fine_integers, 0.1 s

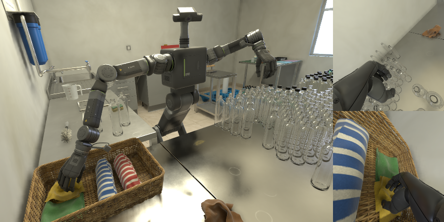R 221 -815 35, -21 -22 -95, 73 -68 0, 34, tips 15 23 124, 21 71 126, 4 72 126, -13 72 122, -27 74 109. L 439 180 393, 0 0 -100, -96 27 0, 31, tips 15 -24 124, 21 -70 125, 4 -70 125, -12 -71 121, -27 -72 110. Base. Camera 946 -806 604, -77 51 -38, 57 82 -4
22074,-81499,3549,27437,11889,-4290,3370,1497,2256,12426,2110,7086,12557,352,7167,12553,-1256,7157,12161,-2719,7400,10914,43908,17986,39318,-18978,25031,8,3087,1489,-2392,12405,2102,-6970,12530,407,-6987,12521,-1249,-7064,12141,-2744,-7199,10952,0,0,0

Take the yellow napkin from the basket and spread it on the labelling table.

22013,-81395,2507,27429,11878,-4277,3383,1470,2273,12426,2107,7093,12555,355,7174,12549,-1253,7148,12157,-2725,7416,10914,43913,17982,39315,-18982,25037,11,3105,1501,-2368,12407,2097,-6905,12527,411,-6984,12518,-1246,-7070,12137,-2740,-7217,10953,2,2,-1
